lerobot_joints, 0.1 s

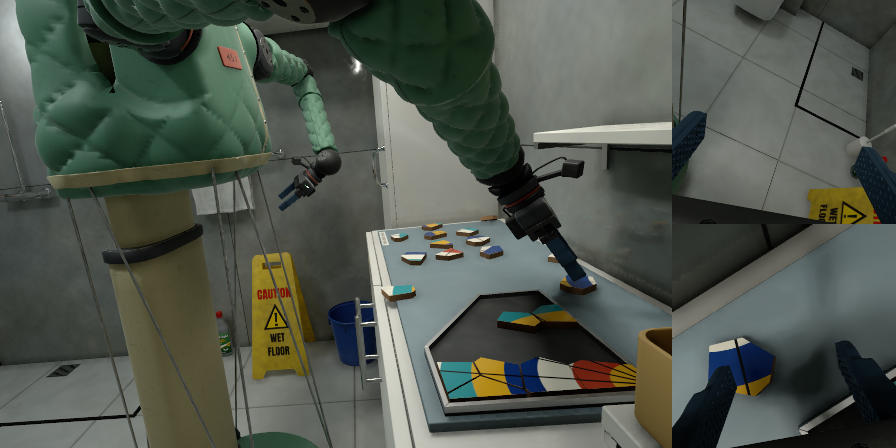R joints 75 46 -107 111 -146 69 -84, 756 -203 72, 52 -12 -85, -21 -98 1, 75. L joints 7 97 -72 141 91 -77 63, 64 433 122, -82 -14 -55, -29 94 20, 110. Torso joints 859. Camera 516 -877 305, -20 96 -20, 98 18 -11
{"right_j1.pos": 74.9, "right_j2.pos": 45.6, "right_j3.pos": -106.6, "right_j4.pos": 110.9, "right_j5.pos": -145.7, "right_j6.pos": 68.8, "right_j7.pos": -84.0, "right_grip.pos": 68, "left_j1.pos": 7.1, "left_j2.pos": 96.9, "left_j3.pos": -71.8, "left_j4.pos": 141.1, "left_j5.pos": 91.0, "left_j6.pos": -76.7, "left_j7.pos": 63.2, "left_grip.pos": 100, "t1.pos": 858.8}

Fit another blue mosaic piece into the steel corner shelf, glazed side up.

{"right_j1.pos": 73.7, "right_j2.pos": 40.2, "right_j3.pos": -104.7, "right_j4.pos": 106.4, "right_j5.pos": -146.0, "right_j6.pos": 74.9, "right_j7.pos": -76.1, "right_grip.pos": 68, "left_j1.pos": 7.2, "left_j2.pos": 97.0, "left_j3.pos": -71.8, "left_j4.pos": 141.2, "left_j5.pos": 91.0, "left_j6.pos": -76.7, "left_j7.pos": 63.3, "left_grip.pos": 100, "t1.pos": 857.9}
